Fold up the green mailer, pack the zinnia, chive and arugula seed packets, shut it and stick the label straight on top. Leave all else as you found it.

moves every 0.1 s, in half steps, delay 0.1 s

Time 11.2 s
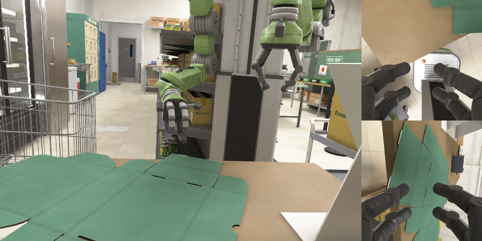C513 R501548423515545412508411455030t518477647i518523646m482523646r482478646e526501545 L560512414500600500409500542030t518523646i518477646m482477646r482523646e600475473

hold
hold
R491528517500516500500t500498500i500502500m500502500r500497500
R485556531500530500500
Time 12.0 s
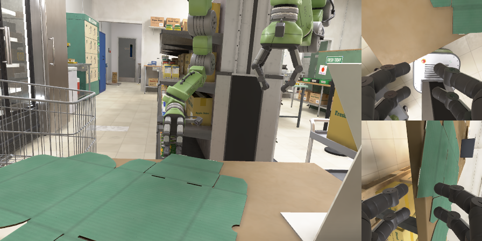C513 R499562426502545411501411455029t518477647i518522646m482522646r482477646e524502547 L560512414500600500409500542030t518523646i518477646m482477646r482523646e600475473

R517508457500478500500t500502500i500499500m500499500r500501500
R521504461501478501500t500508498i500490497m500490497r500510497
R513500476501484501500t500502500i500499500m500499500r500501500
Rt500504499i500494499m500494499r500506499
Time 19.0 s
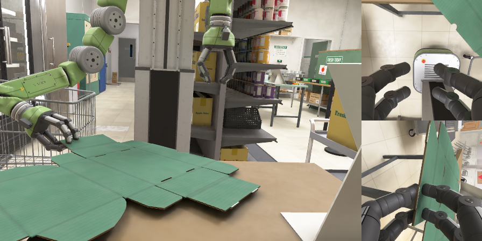C513 R422562435589545488545411493000t518493644i518507644m482506644r482492644e414502494 L528512453500600500400500493030t518523646i518477646m482477646r482523646e535475525

R503500503500498503500t500499500i500501500r500499500
R501498501t500499500i500502500m500501500r500499500
hold
Rt500499499i500502500m500502500r500499499
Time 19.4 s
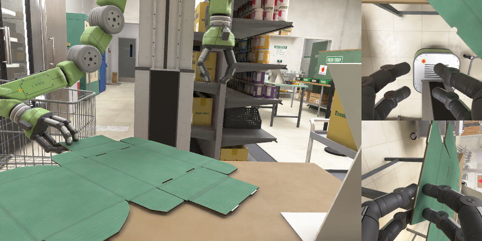C513 R422563435588546490545411494003t518490645i518509644m482508644r482489645e413502493 L528512453500600500400500493030t518523646i518477646m482477646r482523646e535475525

Rt500493500i500508501m500509501r500493500
Rt500490501i500509502m500513502r500491501
Rt500492502m500510502
Ri500505501
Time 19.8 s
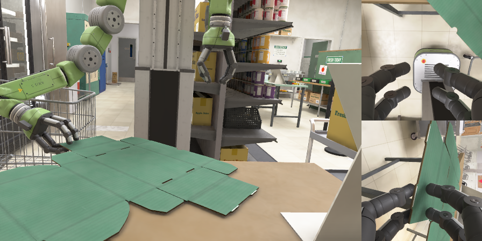C513 R422563435588546490546411494015t518484645i518515645m482515645r482484645e413502493 L528512453500600500400500493030t518523646i518477646m482477646r482523646e535475525

hold
Rt500497500i500505500m500503500r500496500
Rt500497500
Rm500503500
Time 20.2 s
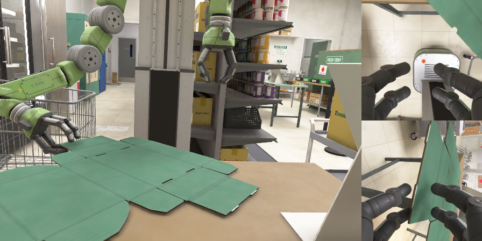C513 R422563435588546490546411494028t518478646i518522646m482521646r482478646e413502493 L528512453500600500400500493030t518523646i518477646m482477646r482523646e535475525

R501496501
hold
R500498503
R496500504
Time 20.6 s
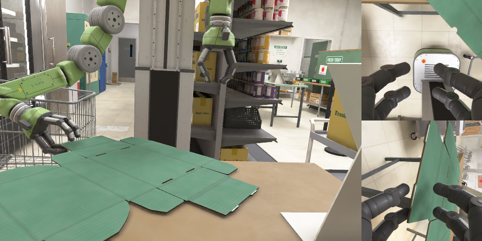C513 R422563435588546490546411494030t518477646i518523646m482523646r482477646e413502494 L528512453500600500400500493030t518523646i518477646m482477646r482523646e535475525

R484498504
R472498505t500499500i500501500m500501500r500499500
R457498505
R452492507500500503500t500497500i500503500m500503500r500497500
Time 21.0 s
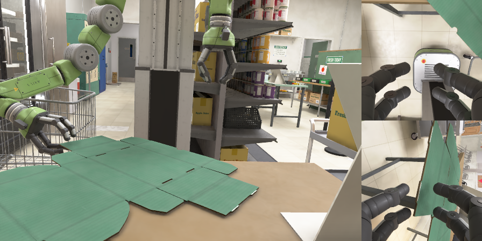C513 R416563436588546490545411494031t518476646i518523646m482524646r482476646e409500491 L528512453500600500400500493030t518523646i518477646m482477646r482523646e535475525

R459460506500498511500
R476426504499496520500i500503500m500503500
R500410500501496521500t500499500
R520410495500498517500t500499500r500498500
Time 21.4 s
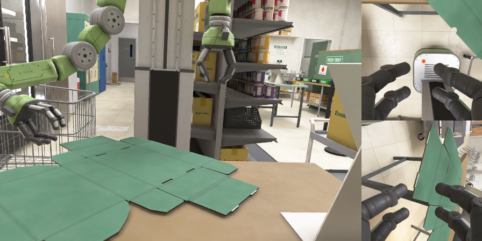C513 R410551436583556491555417495037t518474646i518526646m482527646r482474646e412499495 L528512453500600500400500493030t518523646i518477646m482477646r482523646e535475525

R543412487501498513500t500499500
R561414478501496510500t500498500i500501500m500501500
R574420468500496508500t500499500
R582428464500498508500t500498500i500502500m500502500r500499500
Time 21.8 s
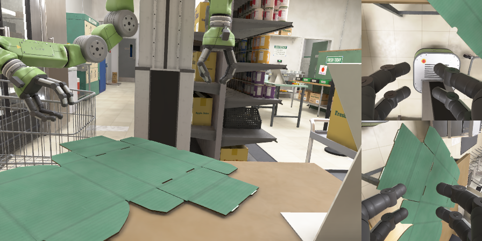C513 R419536433578563493563422496039t518472646i518527646m482527646r482472646e418493497 L528512453500600500400500493030t518523646i518477646m482477646r482523646e535475525

R584442461501498510500t500499500
R583456457500498511500t500498500i500502500m500502500r500498500
R576472455498496516500
R568486455498496521500t500498500i500503500m500502500r500497500
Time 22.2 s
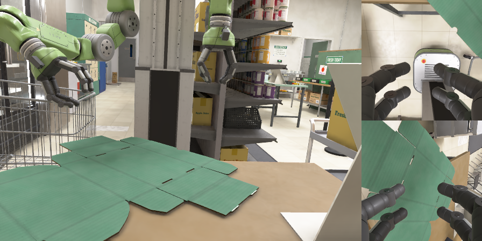C513 R437525423570571494571429497043t518470646i518529646m482529646r482471646e425492495 L528512453500600500400500493030t518523646i518477646m482477646r482523646e535475525

R562494452501496527500i500502500m500502500
R562498449501496530500t500497500i500503500m500503500r500497500
R561500448499494531500
R558502445499494534500t500497500i500503500m500503500r500497500
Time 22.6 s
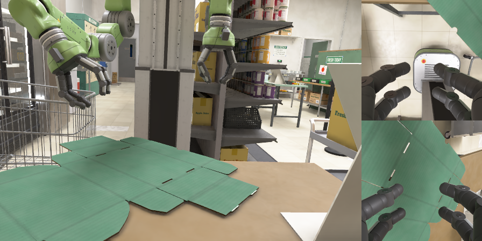C513 R448525413557582497582443499048t518468646i518532646m482531646r482468646e429492490 L528512453500600500400500493030t518523646i518477646m482477646r482523646e535475525

R558504442499496534500t500497500i500503500m500503500r500497500
R558506439499496534500i500503500m500503500r500497500
R558512436499496534500t500496500i500504500m500504500r500496500
R555516434498494532500t500497500
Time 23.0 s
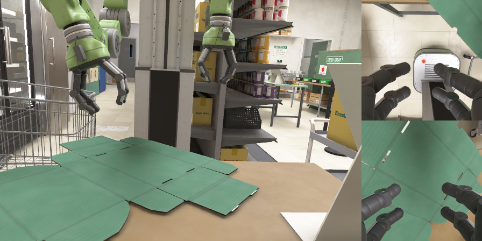C513 R461527399532595499595468503055t518465646i518535646m482535646r482465646e438487474 L528512453500600500400500493030t518523646i518477646m482477646r482523646e535475525

R554524429498494532500t500495500i500505500m500505500r500495500
R553528428499496534500t500498500i500503500m500503500r500497500
R551534426501496533500t500495500i500506500m500506500r500494500
R547536428498496530500
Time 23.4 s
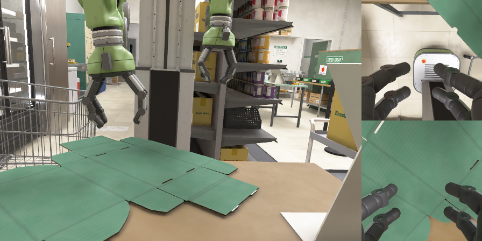C513 R472534383509600501599491507064t518460646i518540646m482540646r482460646e450477458 L528512453500600500400500493030t518523646i518477646m482477646r482523646e535475525

R530526453497496520500
R510510482
hold
hold
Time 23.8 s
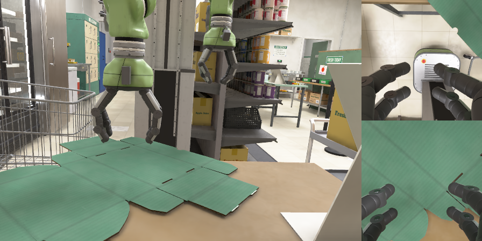C513 R476537377500600501600500509070t518457646i518543646m482543646r482457646e455470451 L528512453500600500400500493030t518523646i518477646m482477646r482523646e535475525

hold
hold
hold
L504504502500500497500
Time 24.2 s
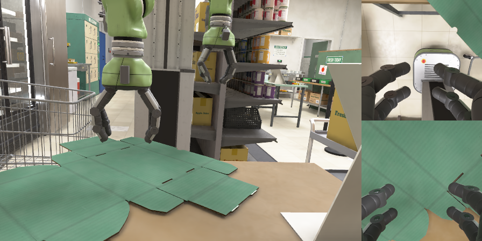C513 R476537377501600500600499508070t518457646i518543646m482543646r482457646e455470451 L528512453500600500400500493030t518523646i518477646m482477646r482523646e535475525

L510510504500498494500
L515516507500498489500
L525524509499496484500
L534530509499496479500
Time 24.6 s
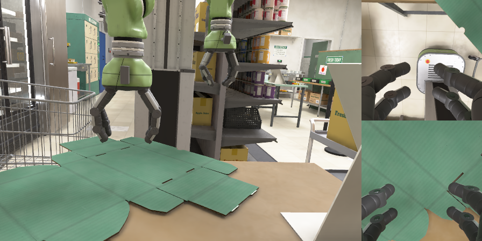C513 R476537377501600500600499508070t518457646i518543646m482543646r482457646e455470451 L532515454507600500401507491030t518523646i518477646m482477646r482523646e535477526

L542536510499496476500
L549540511498496472500e504518518
L556542513495496466500e504516524
L560542514493498460500
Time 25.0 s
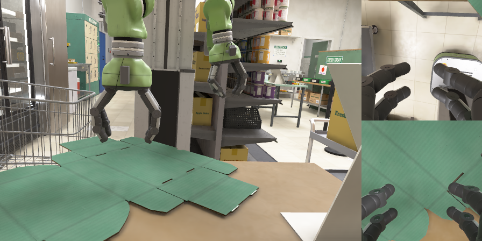C513 R476537377501600500600499508070t518457646i518543646m482543646r482457646e455471451 L541522455523597500403523488030t518523646i518477646m482477646r482523646e535480529

L566540514491498456500
L566534512487502454500
L568530507483506453500
L565524504480510453500
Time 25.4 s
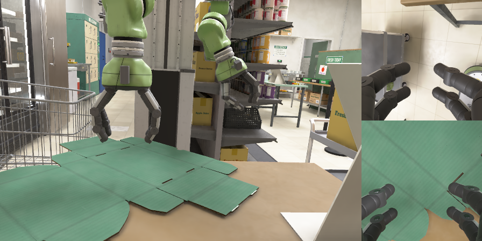C513 R476537377501600500600499508070t518457646i518543646m482543646r482457646e455471451 L557531457556583492417554486030t518523646i518477646m482477646r482523646e537487538

L558518500477516453500
L548514496474524453500
L537510492473532454500
L521508491476542454500
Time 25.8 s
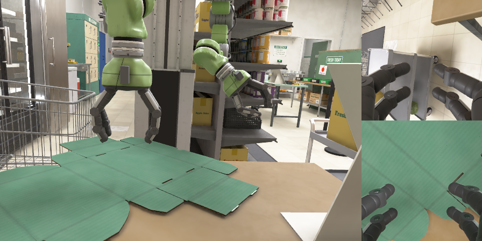C513 R476537377501600500600499508070t518457646i518543646m482543646r482457646e455471451 L569533455576557469437576486030t518523646i518477646m482477646r482523646e541491549

L505510487483552456500
L488512481490560457500
L467514474497566459500
L447514462501570460500
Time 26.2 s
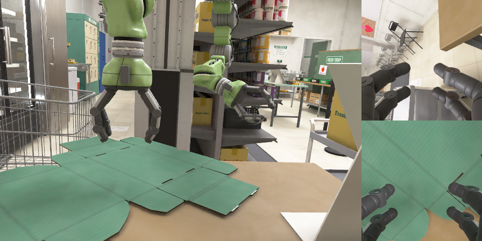C513 R476537377501600500600499508070t518457646i518543646m482543646r482457646e455471451 L568535451572533439456590497030t518523646i518477646m482477646r482523646e545491558

L431510450504568463500
L417506438501566469500
L407500434499564476500
L401496434498562483500
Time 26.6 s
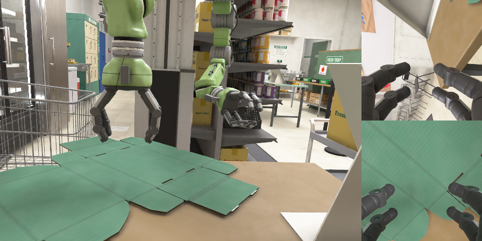C513 R476537377501600500600499508070t518457646i518543646m482543646r482457646e455471451 L550536437539519410485598514030t518523646i518477646m482477646r482523646e545493561

L400494438499560487500
L401498445502558490500
L403502457503556492500
L409508468507556493500
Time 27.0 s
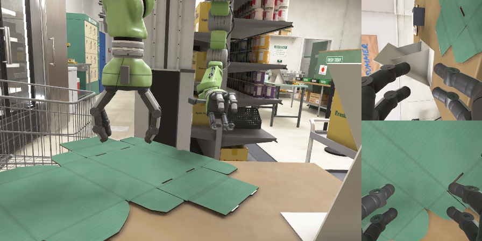C513 R476537377501600500600499508070t518457646i518543646m482543646r482457646e455471451 L529536425501518402499598518030t518523646i518477646m482477646r482523646e540497558

L421512478510552493500e472530479
L432514487513548493500e474518472
L444514493513546496500e475514471
Re501500499 L460518502516540499500e477516473
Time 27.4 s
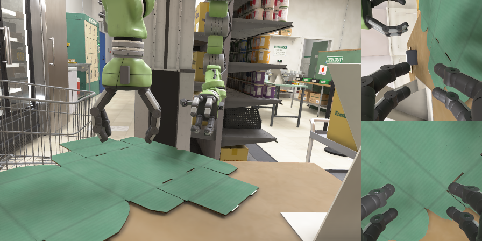C513 R476537377501600500600499508070t518457646i518543646m482543646r482457646e455471451 L515540422473525407509597523030t518523646i518477646m482477646r482523646e537501555

Re500494497 L474512505514536500500e479514473
L484508509514532500500
L494504511513528502500
L502498514513526502500
